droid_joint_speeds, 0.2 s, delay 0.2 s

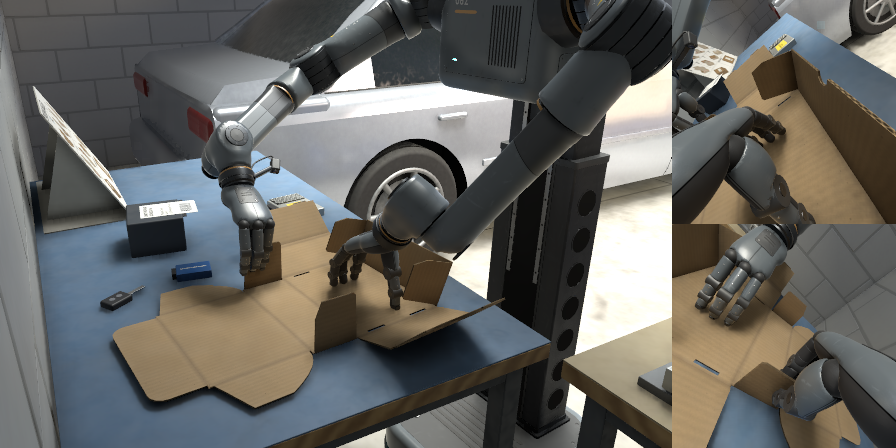R joints 50 35 -64 56 -68 48 98, 602 -39 853, 11 8 -99, 9 99 9, 0, tips 17 38 123, 24 51 125, 6 53 125, -14 66 125. L joints 71 58 -120 97 -12 13 71, 450 96 816, 2 -3 -100, -12 99 -3, 96, tips 17 13 121, 29 -106 123, 6 -109 124, -18 -107 121. Torso joints 726. Base. Camera 975 832 1306, -49 -79 -38, -85 53 -1

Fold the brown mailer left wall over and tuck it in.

[-0.10, 0.30, -0.02, 0.56, -0.15, -0.17, 0.15, 1.00, 0.000, 0.000, 0.000, 0.000, 0.000, 0.000, 0.000, 0.000, 0.000, 0.000, 0.000, 0.000, 0.00, 0.00, 0.00, 0.00, 0.00, 0.00, 0.00, 0.07, 0.000, 0.000, 0.000, 0.000, 0.000, 0.000, 0.000, 0.000, 0.000, 0.000, 0.000, 0.000, 0.000, 0.000, 0.000, 0.00]
